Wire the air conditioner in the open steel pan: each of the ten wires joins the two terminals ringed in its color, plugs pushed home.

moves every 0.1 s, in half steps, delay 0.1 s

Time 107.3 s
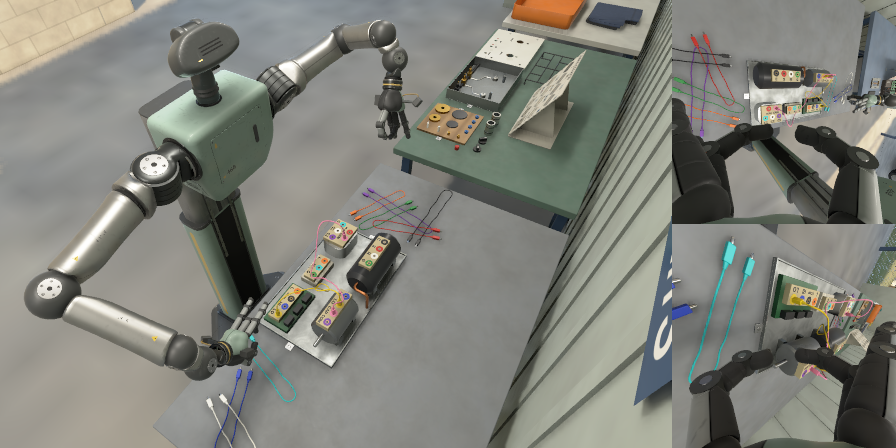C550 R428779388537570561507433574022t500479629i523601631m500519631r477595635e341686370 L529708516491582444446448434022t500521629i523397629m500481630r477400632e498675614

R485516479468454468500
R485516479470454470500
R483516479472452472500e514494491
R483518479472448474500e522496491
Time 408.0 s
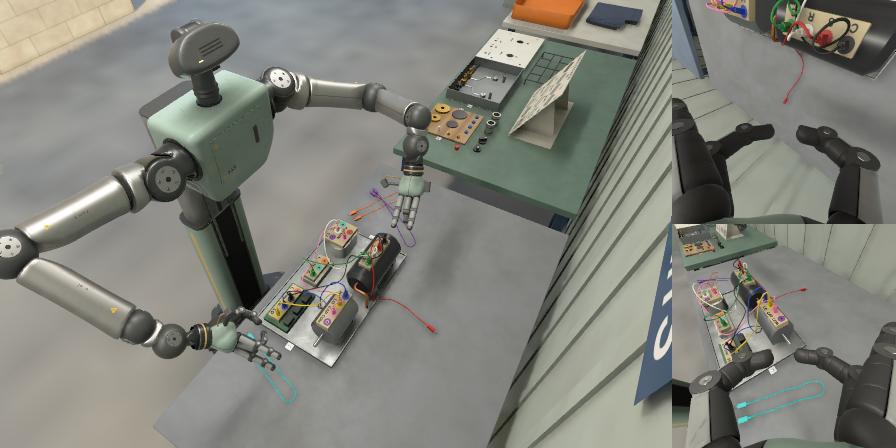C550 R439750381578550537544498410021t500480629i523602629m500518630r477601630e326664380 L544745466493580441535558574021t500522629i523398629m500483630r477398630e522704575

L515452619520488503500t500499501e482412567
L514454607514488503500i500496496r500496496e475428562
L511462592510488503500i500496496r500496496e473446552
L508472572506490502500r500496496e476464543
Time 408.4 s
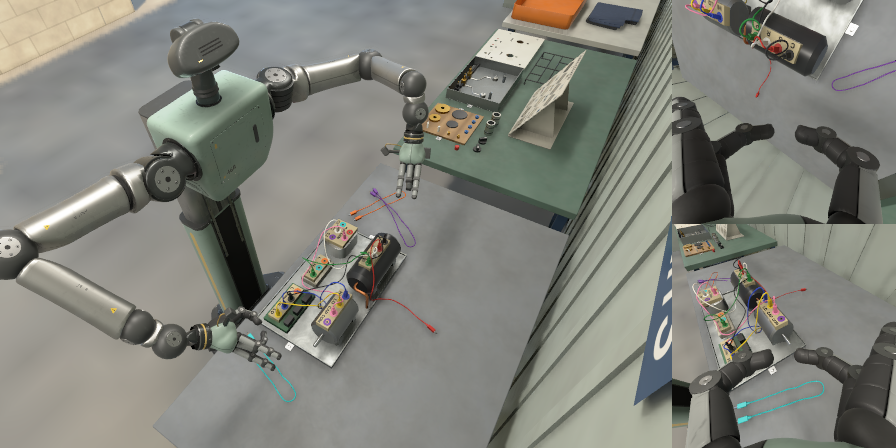C550 R439750381578550537544498410021t500480629i523602629m500518630r477601630e326665380 L547734494497588453524546585021t500521629i523401632m500482630r477401632e516682594

L505478552504492502500e482480527
L502488528
L500494508500498500500
Lr500496496
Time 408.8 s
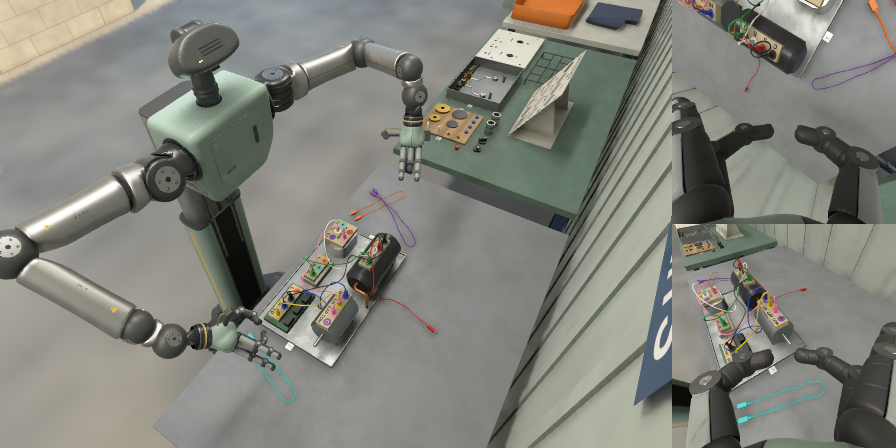C550 R439750381578550537544498410021t500480629i523602629m500518630r477601630e326665380 L547731504498589455520545587021t500521629i523401632m500482631r477402633e513679598

L498500500
Li500496496
hold
L498498500r500496496
Li500496496
hold
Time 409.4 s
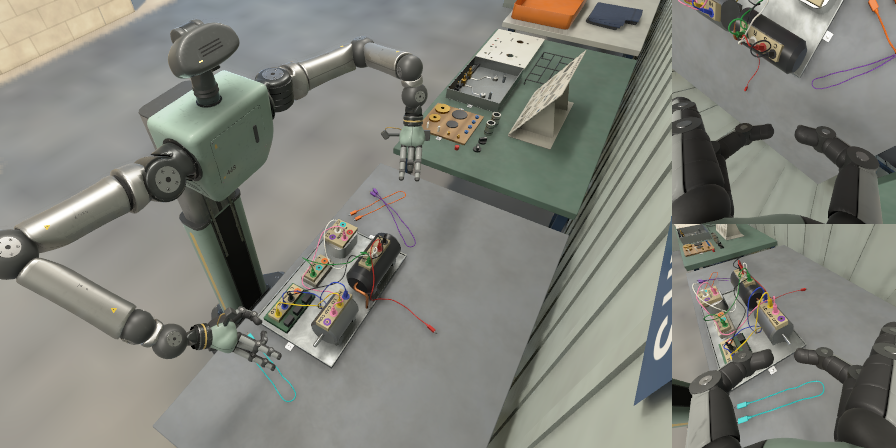C550 R439750381578550537544498410021t500480629i523602629m500518630r477601630e326665380 L548731503498589455519545587021t500521629i523401633m500482631r477402633e513679598

hold
R498502502 L498504502i500496496r500496496
R498516502e500518500 L498516502e504516496
R498532502e500536500 L498532502e504534496
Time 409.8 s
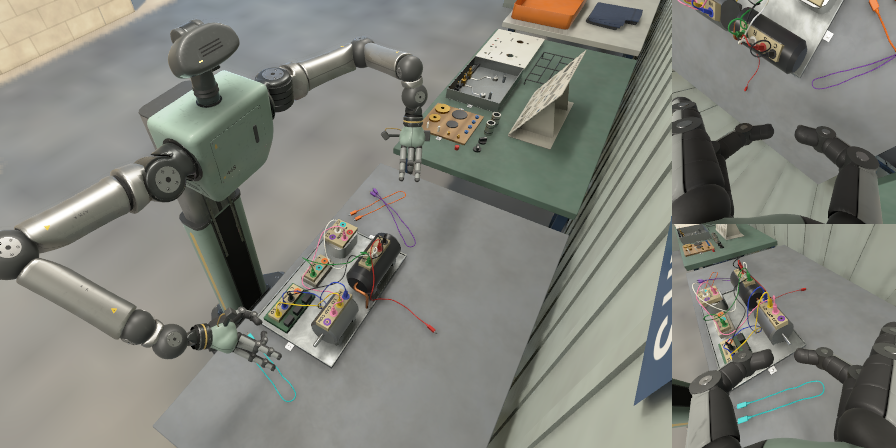C550 R439752381578550537544498410021t500480629i523602629m500518630r477601630e326666380 L548732503498589455519545587021t500521629i523402633m500482631r477402633e513681598

R498546502e502548498 L500546500e504544496
R500550500e504548496 L500550500i500496496r500496496e502544498
R498550500e502550498 L498548502e502544498
R498544502e500548500 L496544502e502546498
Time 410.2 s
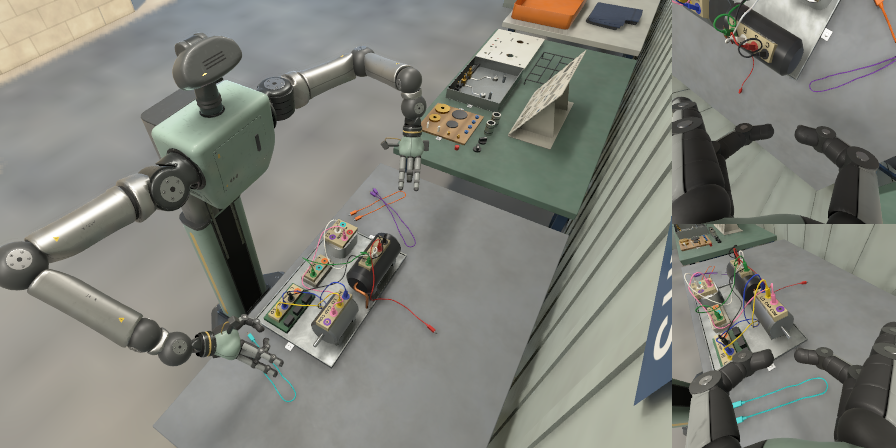C550 R439763380578550537544498410021t500480629i523602629m500518630r477601630e326676379 L548743503498589455519544587021t500521629i523402633m500482631r477403634e513690598

R498536502e498542500 L498538502e502544496
R498530504e500536500 L498532502i500496496r500496496e504536496
R500514502e498522502 L498514502e504522496
hold
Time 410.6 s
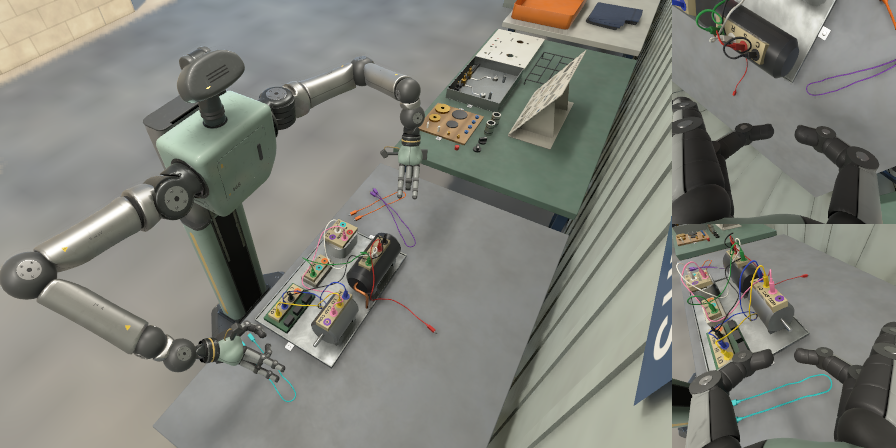C550 R439769381578550537544498410021t500480629i523602629m500518630r477601630e326682379 L548750503498589455519544587021t500521629i523402633m500482631r477403634e513697598

Li500493494
Lr500496497
Li500496496
R500498502498500500500
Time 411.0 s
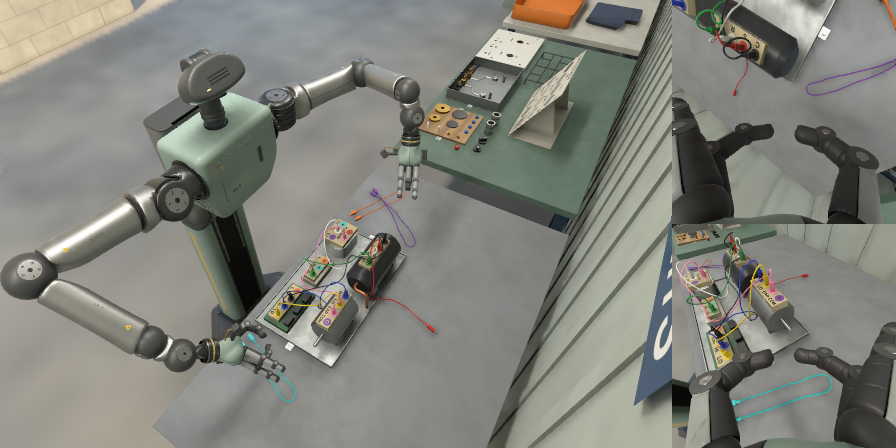C550 R439769381578550537544498410021t500480629i523602629m500518630r477601630e326683380 L548749503498589455519545587021t500521629i523397629m500482631r477402633e513698598

R520492507482492499500 Lr500496496
R545484511464484498500 Li500497497
R561480517450480499500 Li500496496r500496497
R561480517446478499500 Li500496496r500497498
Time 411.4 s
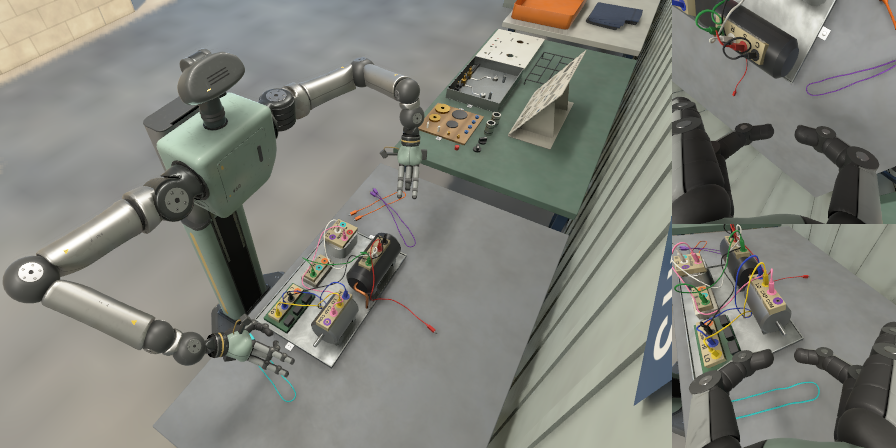C550 R445767382576555534551482416021t500480629i523602629m500518630r477601630e327685379 L548749503498589455519545587021t500521629i523401632m500482631r477401632e513698598

R561480517442476497500 Lr500496496
R559482517440476497500 Lr500499499
R557486517440478495500 Lr500498498
R555488515442478495500 Li500496496
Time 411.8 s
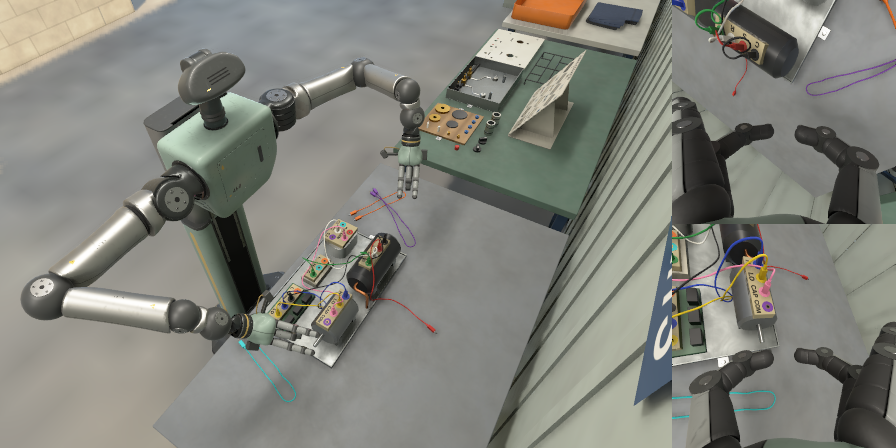C550 R459763385573566520563448442021t500480629i523602629m500518630r477601630e332695374 L548749503498589455519545587021t500521629i523401633m500482631r477399631e513698598

R557490515442480493500
R557494515442482493500
R559496517439484491500 Li500496496
R561496519439486489500
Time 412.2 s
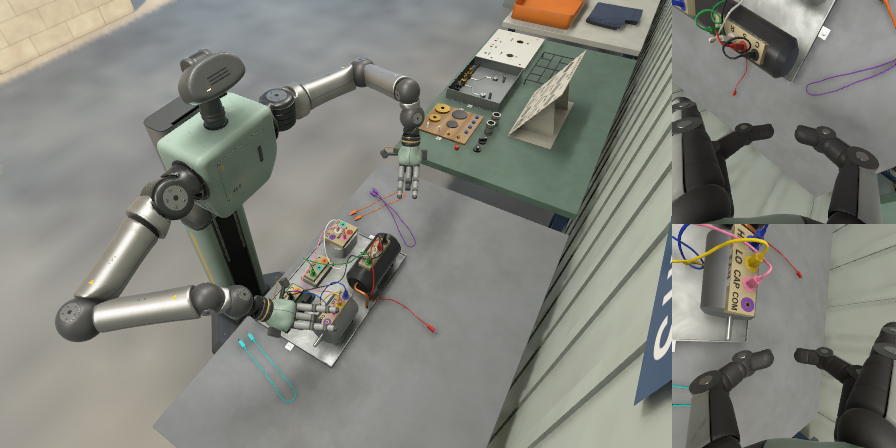C550 R471762388574567502566427480021t500480629i523602629m500518630r477601630e343713370 L548749503498589455519545587021t500521629i523402633m500482631r477399631e513698598

R565496518439490485500
R569498518443492483500 Li500496496
R565500514453498485500
R555500511463504486500
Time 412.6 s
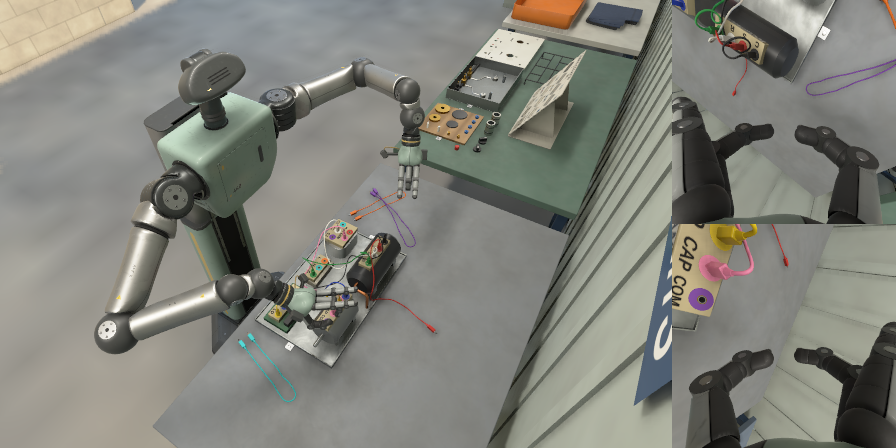C550 R488761391582553480556420522021t500480629i523602629m500518630r477601630e359733371 L548750503498589455519545587021t500521629i523402633m500482631r477399631e513698598

R551500511471508488500
R551502511475510489500 Li500496496
R551502511479510491500
R551504511482512495500
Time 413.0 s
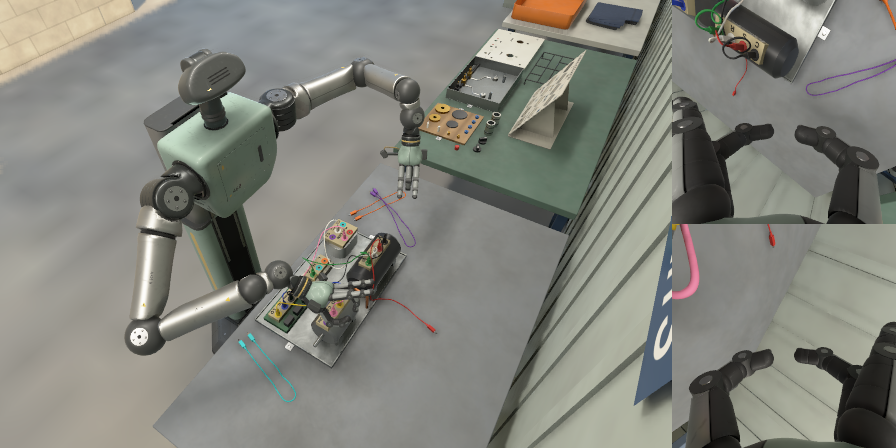C550 R499761394584543468552421532021t500480629i523602629m500518630r477601630e366744375 L548749503498589455519545587021t500521629i523402633m500482631r477399630e513698598

R555502511486512499500
R561502513488512505500 Li500496496
R579506518491510515500
R595510523493508524500
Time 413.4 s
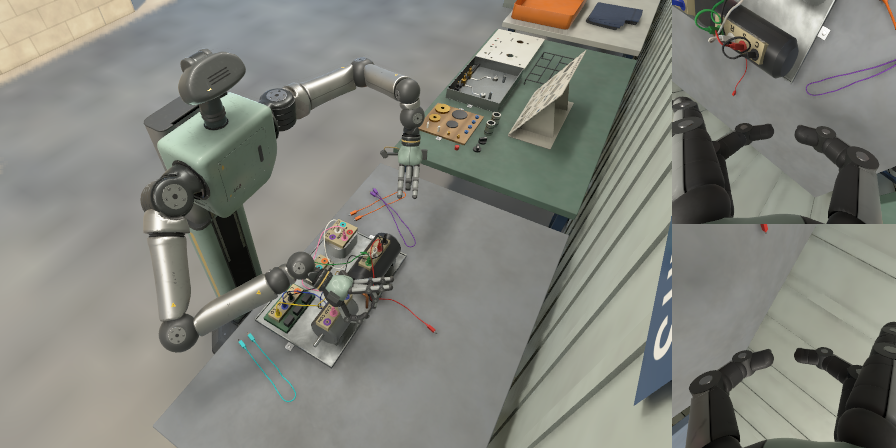C550 R512762397581541457556426536021t500480629i523602629m500518630r477601630e384752380 L548750503498589455519545587021t500521629i523402634m500482631r477399630e513698598

R606518524496500536500
R602530524499492544500 Li500496496
R593548523499484550500
R591558523495476554500
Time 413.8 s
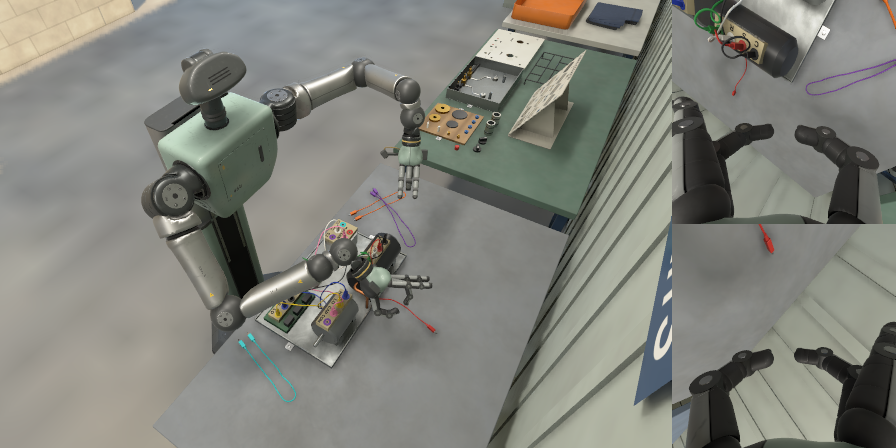C550 R535768402567560457574446539021t500480629i523602629m500518630r477601630e410761399 L548750503498589455519545587021t500521629i523403634m500482631r477399630e513698598

R585574523493470554500
R575586520493468548500 Li500496497
R557590513494470540500
R543588510496474532500
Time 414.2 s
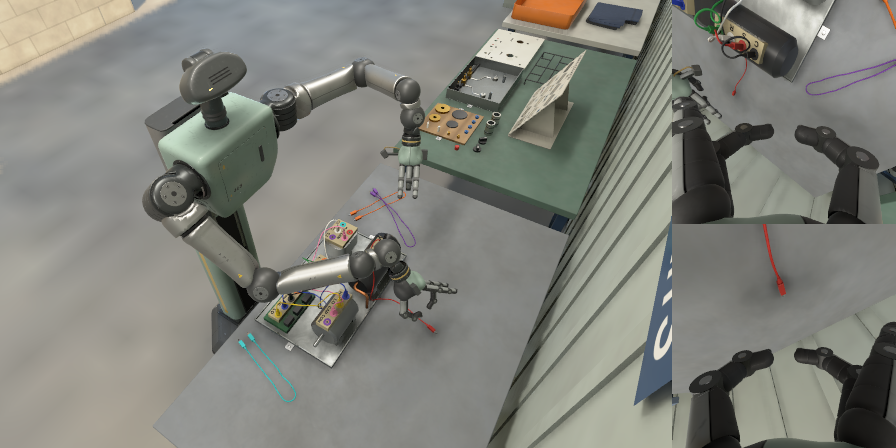C550 R554788407546582465578482560021t500480629i523602629m500518630r477601630e438753420 L548750503498589455519545587021t500521629i523402633m500482631r477399630e513698598

R526574506497482520500 Li500496496
R518558503497488512500
R510534499498494506500 Li500496497
Li500497498
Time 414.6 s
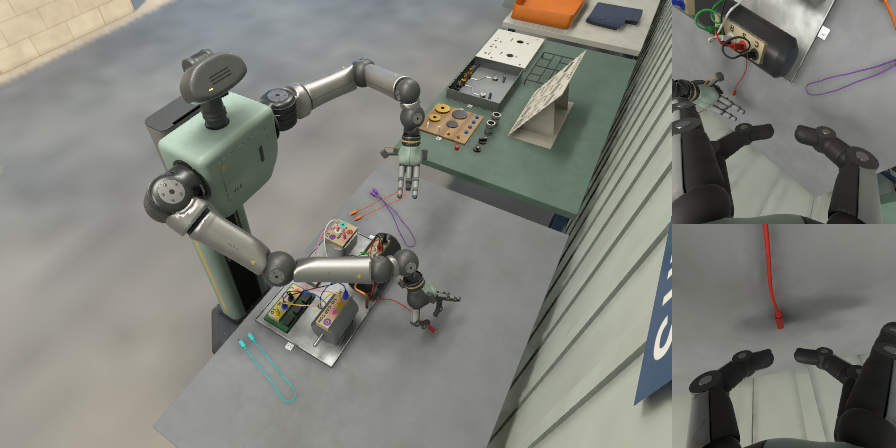C550 R559800409539586467573492568021t500480629i523602629m500518630r477601630e445746424 L548750503498589455519545587021t500521629i523401632m500482631r477399630e513698598

R498500498 Li500496496
Li500499499
Li500498498
R496502498500498498500
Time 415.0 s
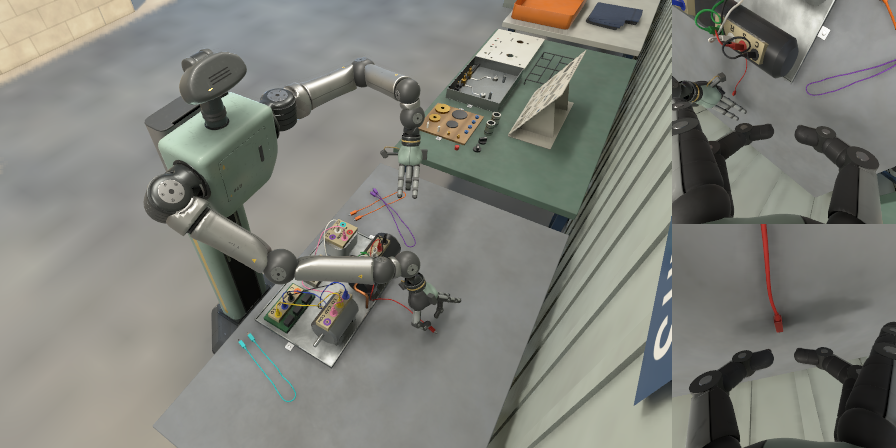C550 R559801408539586468573492568021t500480629i523602629m500518630r477601630e447745425 L548750503498589455519545587021t500521629i523399631m500482631r477399630e513698598

R496512498
R494522498500498500500
R494528498500496500500
R496530500
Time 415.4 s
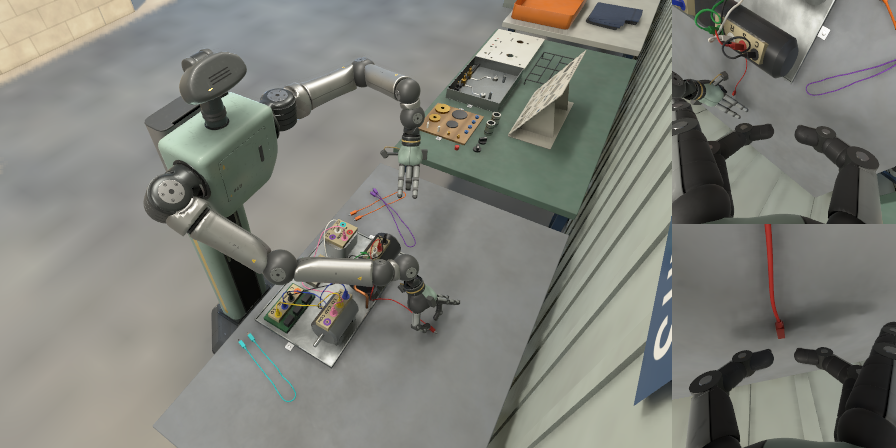C550 R559805408540586468572492569021t500480629i523602629m500518630r477601630e446745424 L548750503498589455519545587021t500521629i523399631m500482631r477399630e513698598

R496530500
R496524500
R496520498
R496514498
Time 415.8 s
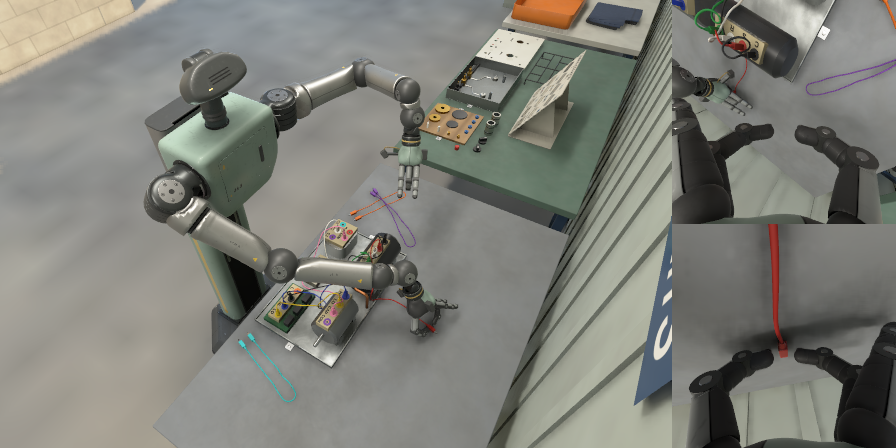C550 R559811408540586469571492570021t500480629i523602629m500518630r477601630e447745426 L548750503498589455519545587021t500521629i523399631m500482631r477399630e513698598

R496508500
R494504500
hold
R496504500t500501501m500498500r500501499
Rt500504501m500495500
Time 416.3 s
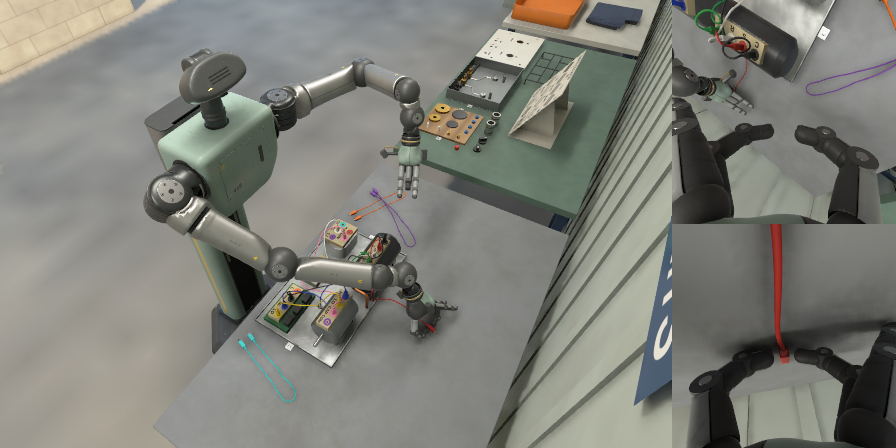C550 R559813408540586469571492570020t500480628i523602629m500518630r477601630e447745427 L548750503498589455519545587021t500521629i523399631m500482631r477399630e513698598

hold
Rm500495500
Rt500503501m500495500
Rm500495500
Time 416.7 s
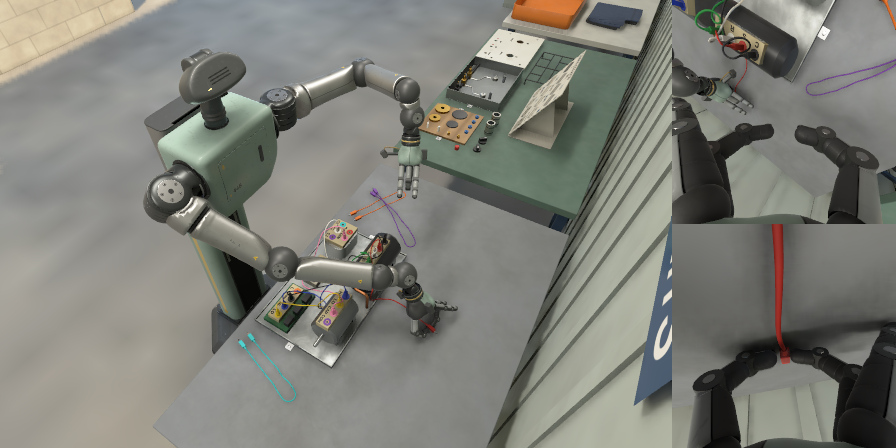C550 R559813408540586469571492569012t500484628i523603629m500513630r477601631e447745427 L548750503498589455519545587021t500521629i523399631m500482631r477399630e513698598

Rt500503501m500495500
Rt500498501m500499500
Rt500499500i500499501m500498498r500501499
Rt500501499i500496504m500496497r500498502
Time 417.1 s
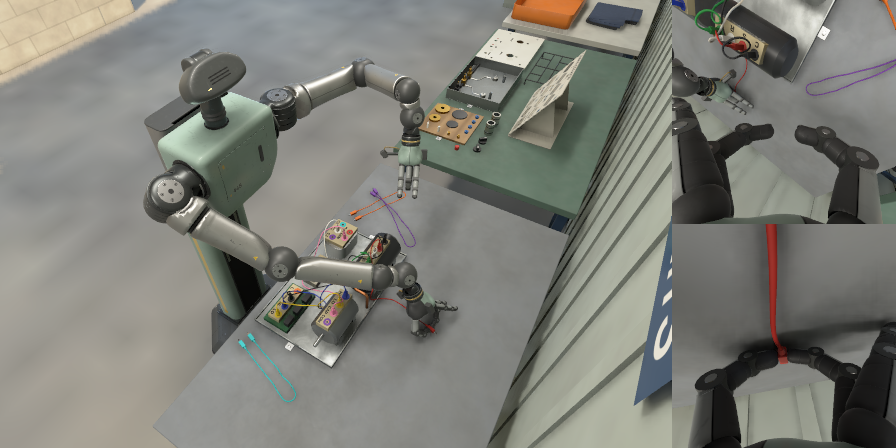C550 R559813408540586469571492570008t500485628i523602629m500510631r477601631e447745427 L548750503498589455519545587021t500521629i523399631m500482631r477399630e513698598

Ri500493506r500495504
Rt500502500i500492506m500496498r500494505
R494502500i500493506r500494504
Rt500503500r500495504
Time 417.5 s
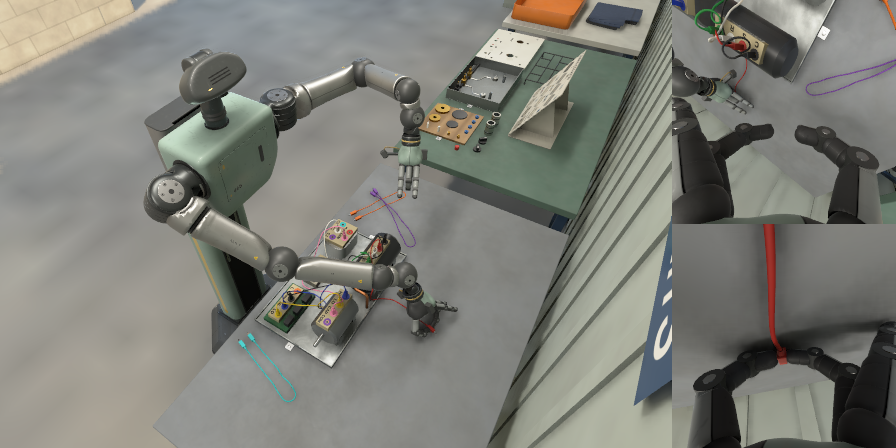C550 R559813408540586469571492570007t500485627i523600632m500509630r477596635e447745427 L548750503498589455519545587021t500521629i523399631m500482631r477399630e513698598

Ri500494505r500496503
R494498498t500504499i500492506m500493497r500496502
R494482498t500508496i500493505m500487492r500500499
R494458498t500512493i500493505m500480487r500500499
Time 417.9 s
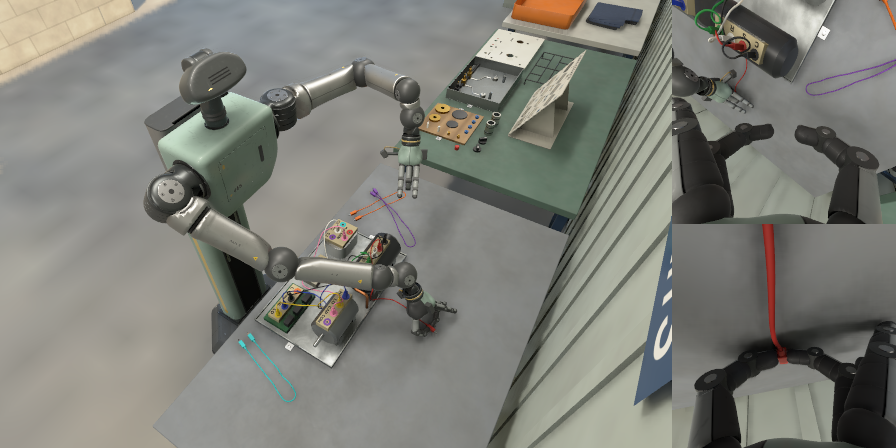C550 R559813408541586469571491570006t500486628i523599633m500509630r477591639e447745426 L548750504498589455519545587021t500521629i523399631m500482631r477399630e513698598

R492430502504504498500i500493505r500494503
R491408511512506493500t500509495i500493504m500485491
R485388519521512489500t500507496i500493504m500488493r500493504
R481378525527518482500t500509495i500494504m500486491r500493504
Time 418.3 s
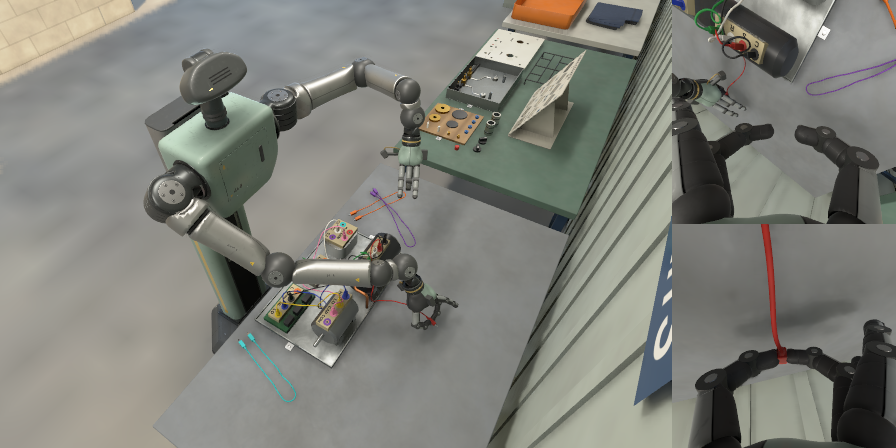C550 R558799409542586472573487568005t500486628i523589639m500509630r477586641e444748423 L548750503498589455519545587021t500521629i523399631m500482631r477399630e513698598

R478384531533524478500t500510495i500494503m500484490r500494503
R476396535537530474500t500511493m500482488
R472416540536532472500t500513492i500498501m500480486r500497501
R466432544536534470500i500497501
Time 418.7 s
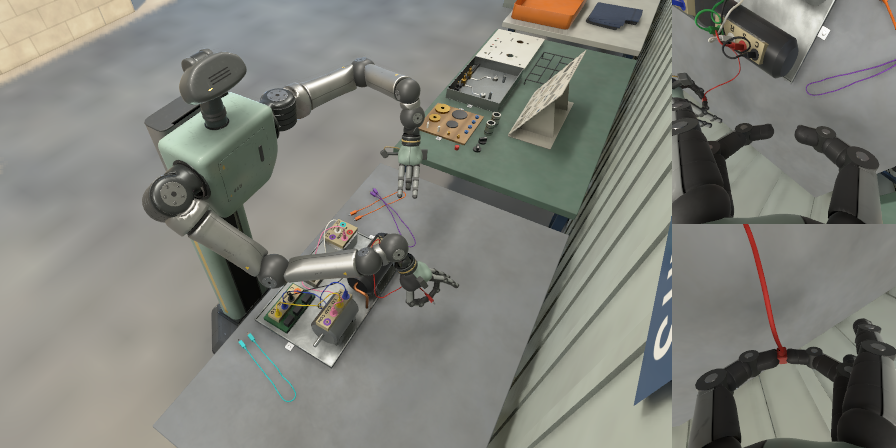C550 R554773417554583485579457545005t500487628i523581644m500509630r477579644e438758432 L548750504498589455519545587021t500521629i523399631m500482631r477399630e513698598

R465446548536536468500m500479486
R463454552536538468500
R461464554534538468500
R459472558534538466500
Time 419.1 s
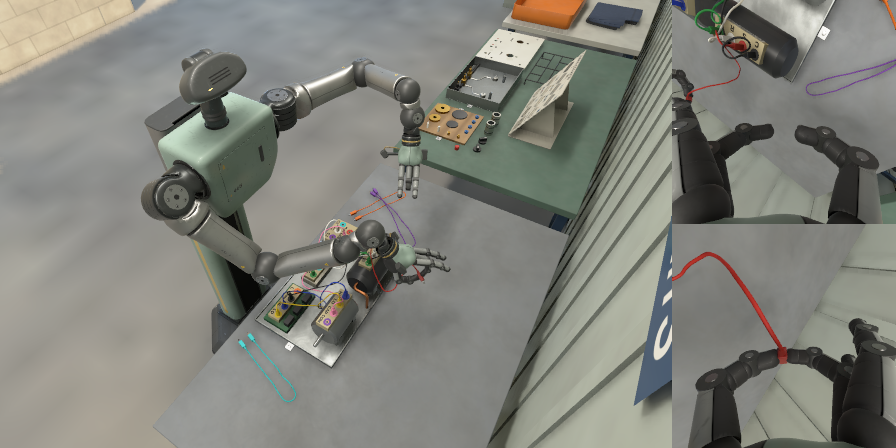C550 R547762426567574490574434513005t500487628i523578645m500509630r477578645e431766438 L548750503498589455519545587021t500521629i523399631m500482631r477399630e513698598

R456480563534538468500
R450486573536536470500
R445490581539530476500
R437492594541526484500
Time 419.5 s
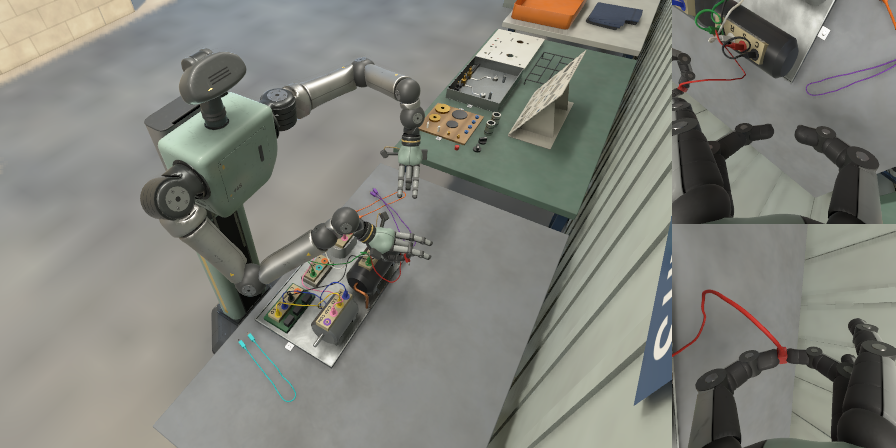C550 R538757440580559487555420475004t500487628i523578645m500509630r477578645e418773431 L548750503498589455519545587021t500521629i523399631m500482631r477399630e513698598

R434494602542518498500
R430498606545512509500
R430498610551510513500
R430498608555512511500
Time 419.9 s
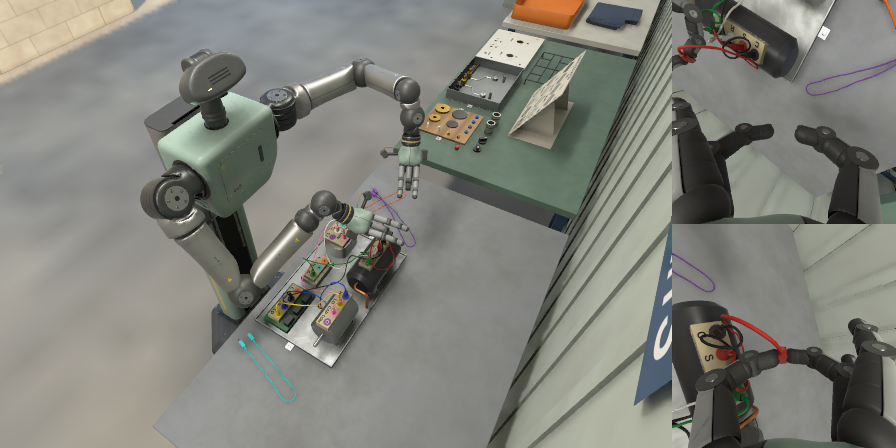C550 R522757465579561496546435439004t500487628i523578645m500509630r477578645e416773426 L548750503498589455519545587021t500521629i523399631m500482631r477399630e513698598

R433500598554514507500
R441504586552516501500t500510494i500498501m500484490r500499501
R446518577552516495500t500508495m500487492
R457536561546516491500t500509495m500485491
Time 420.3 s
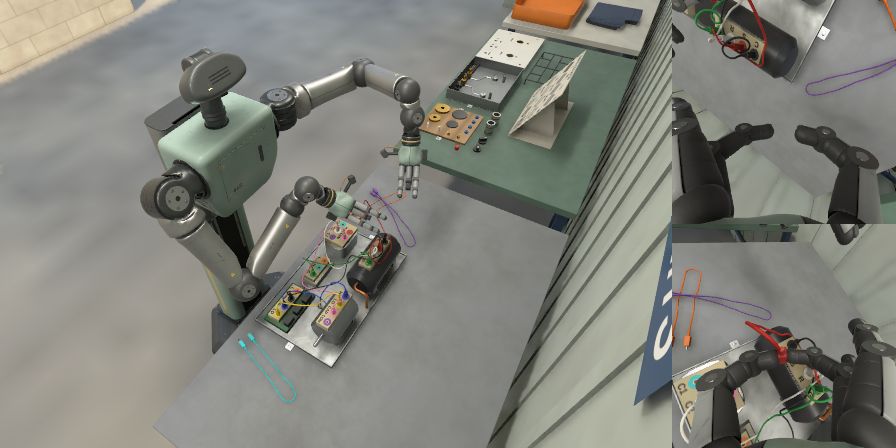C550 R510758484577563511542463417004t500487628i523578645m500509630r477578645e415775430 L548750504498589455519545587021t500521629i523399631m500482631r477399630e513698598

R465560550544516491500t500506497m500490495e416544533
R472576538540514492500e376556565
R481580523528510494500t500507497i500501500m500489494e374544565
R489572511514506495500t500508496m500487492r500501499
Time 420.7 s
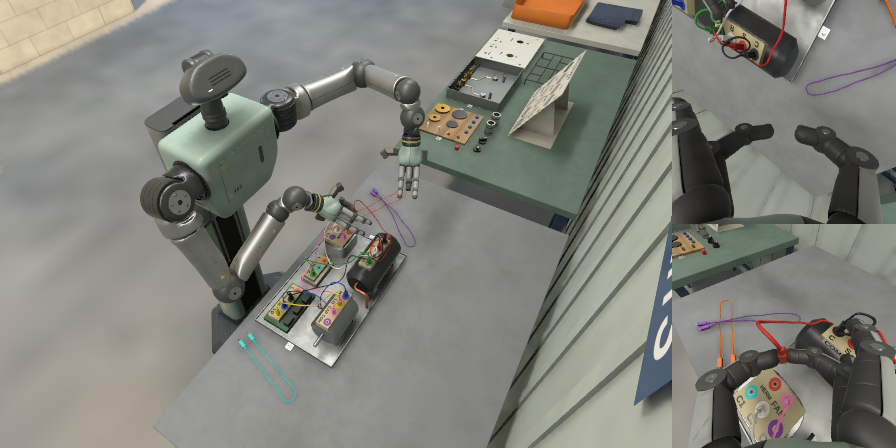C550 R503770495582553521530492405005t500486628i523577646m500509631r477577646e397783435 L548750503498589455519545587021t500521629i523399631m500482631r477399630e513699598

R494560504506502498500t500506497m500490494
R498542500
R498520498
hold
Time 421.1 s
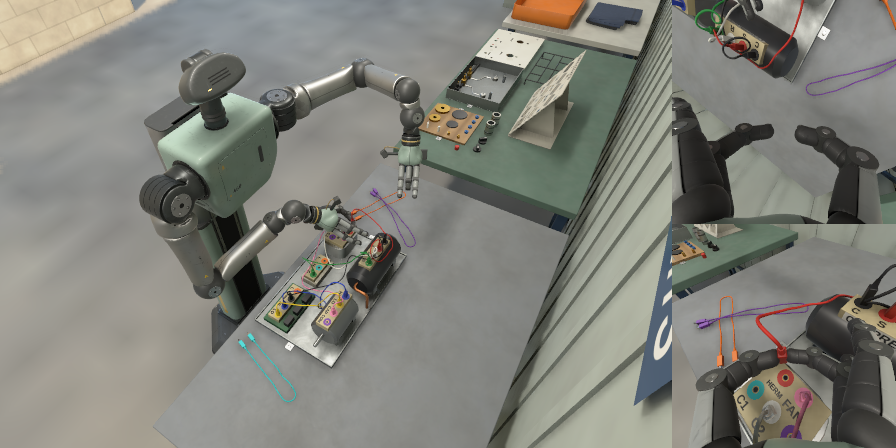C550 R502783497583550522527498404005t500486628i523578646m500509631r477577645e383786440 L548750503498589455519545587021t500521629i523399631m500482631r477399630e513698598

hold
hold
hold
hold
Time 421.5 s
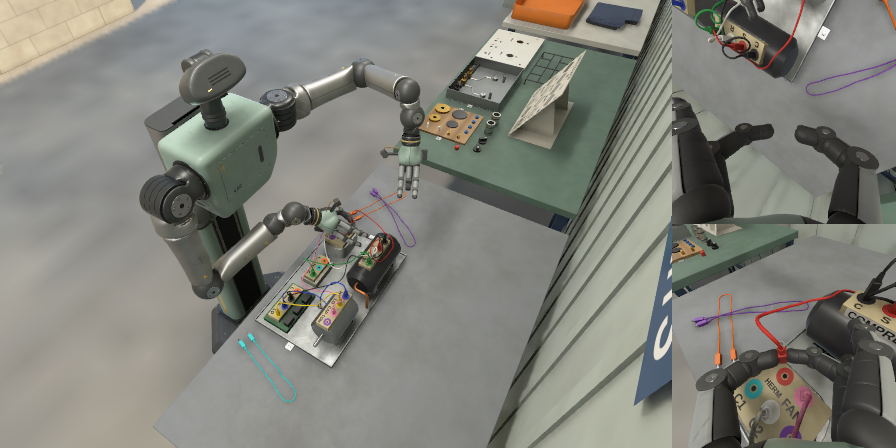C550 R502784497583550522527498404005t500486628i523578646m500509631r477578645e382786440 L548750503498589455519545587021t500521629i523399631m500482631r477399630e513698598

R498496498
R498496496
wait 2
R496500500
R488504499498500504500t500509495i500501499m500485491r500501500
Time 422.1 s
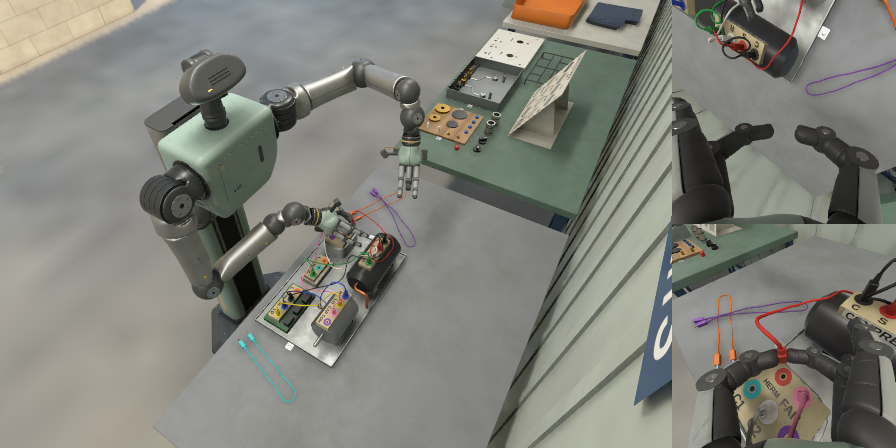C550 R502783496583550522527497404005t500486628i523578646m500509631r477578645e382786439 L548750503498589455519545587021t500521629i523399631m500482631r477399630e513698598

R480508499497500510500t500511494m500483489
R482512499499500510500i500500499
R488516499m500482488r500499500
R494516498498500502500
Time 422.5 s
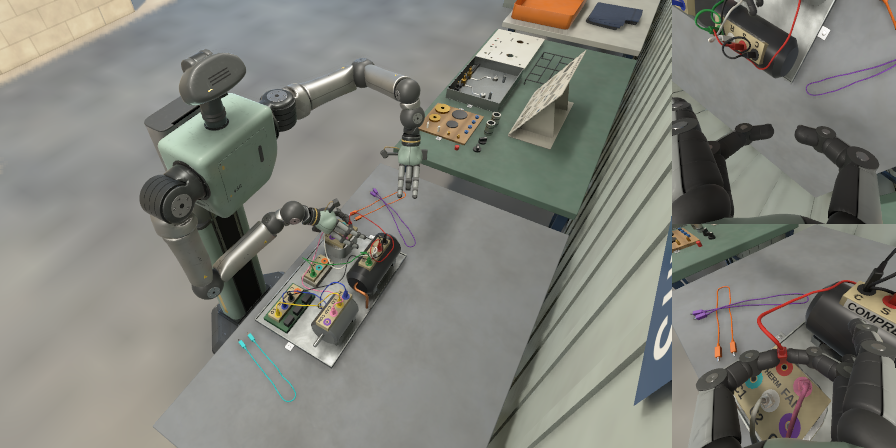C550 R499785496581555522528498404004t500487628i523578645m500509631r477579645e382786439 L548750503498589455519545587021t500521629i523399631m500482631r477399630e513698598

R496510498
R498508500
R498510500
R496512500
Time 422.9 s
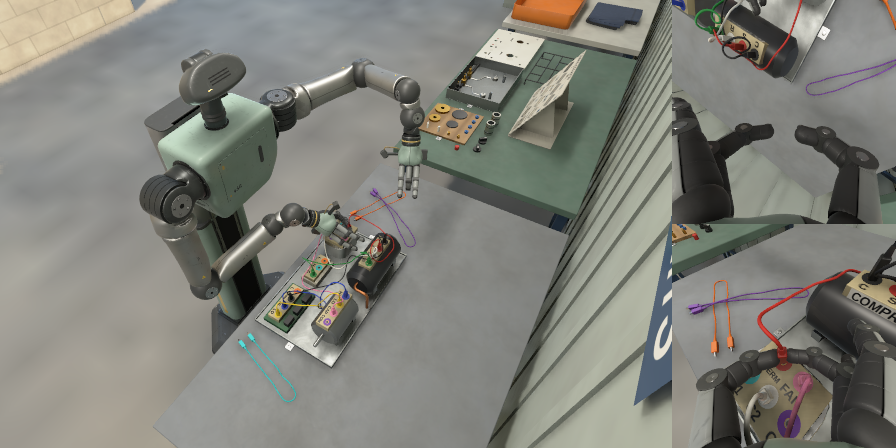C550 R499788496580556521528497404004t500487628i523578645m500509631r477577645e381786439 L548750503498589455519545587021t500521629i523399631m500482631r477399630e513698598

R496514500
R496512500t500513492m500479485
Rt500515491m500476482
Rt500517489m500473479
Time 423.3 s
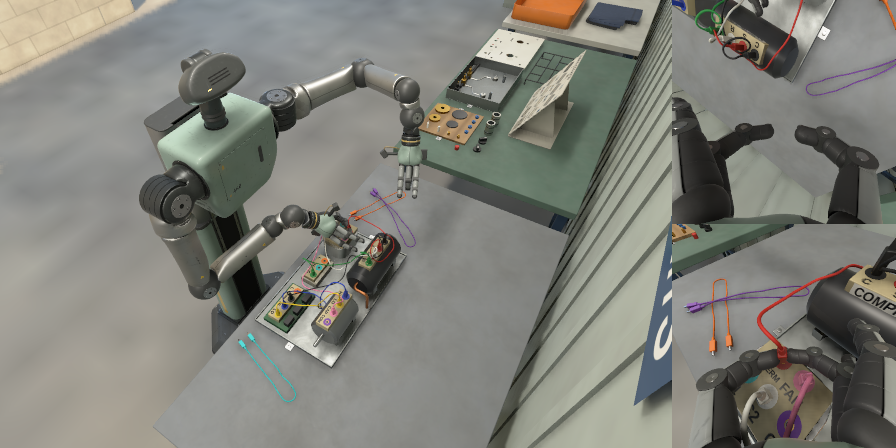C550 R498790496580556521528497404004t500487628i523578645m500509631r477578645e380786439 L548749503498589455519545587021t500521629i523399631m500482631r477399630e513698598

R498508500t500519487m500470475
Rt500522484m500467470
R498512500
R498516500
R498520500i500500501
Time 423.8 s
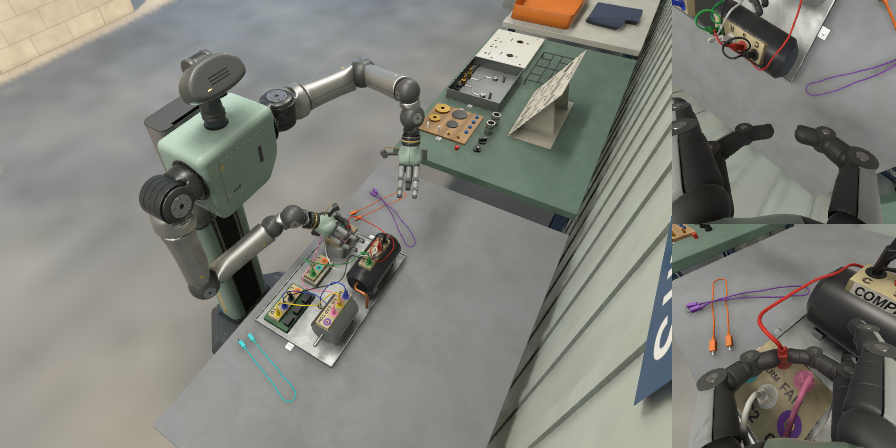C550 R499790496580555522528497404004t500487628i523578645m500509631r477578645e379786440 L548750503498589455519545587021t500521629i523399631m500482631r477399630e513698598

R498522500
R498522500
hold
hold
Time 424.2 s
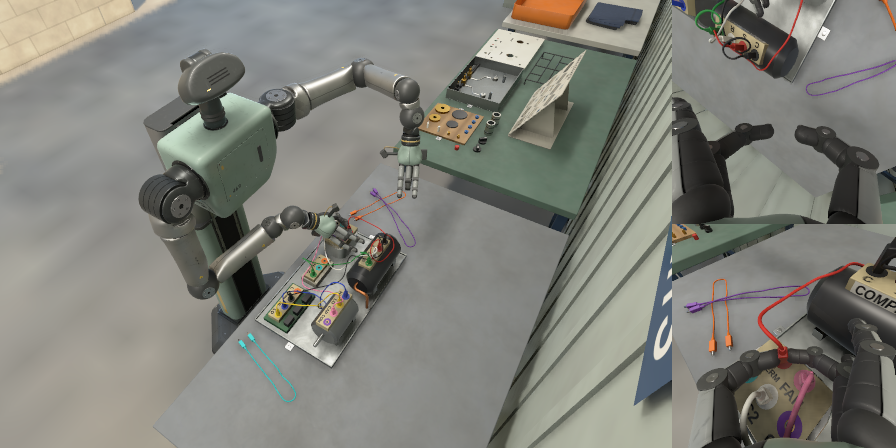C550 R499790496581555522528497404004t500487628i523578645m500509631r477578645e379786440 L548749503498589455519545587021t500521629i523399631m500482631r477399630e513698598

R498506500
R496494498
R498492500t500516489i500506496m500474479r500507497
R498492500t500505496i500514492m500491492r500516491e504498494
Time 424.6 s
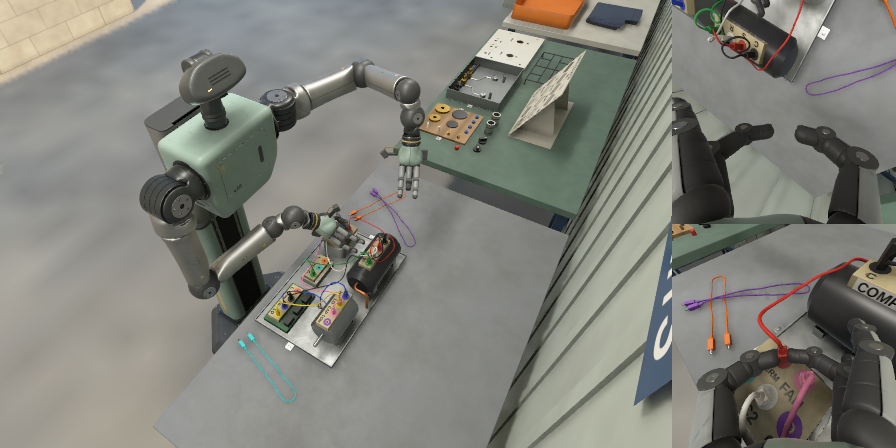C550 R499791496580557521528497404004t500487629i523578645m500509631r477578645e380786440 L548750503498589455519545587021t500521629i523399631m500482631r477399630e513699598

R498492500502500498500t500496500i500522486m500505499r500520488
Rt500495500i500518488m500508499r500516489
Rt500495501i500512491m500508500r500512491
Rt500496500i500506495
